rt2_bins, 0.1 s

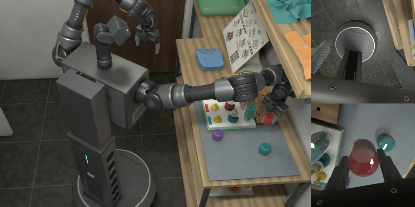R 367 -709 188, 0 0 -100, -42 -91 0, 48. L 386 -9 286, 0 0 -100, 0 -100 0, 110. Base. Camera -781 -737 1458, 56 32 -76, 52 -85 2

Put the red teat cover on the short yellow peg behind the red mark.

0 131 146 128 128 128 128 152 128 128 128 128 128 128 0 128 128 128
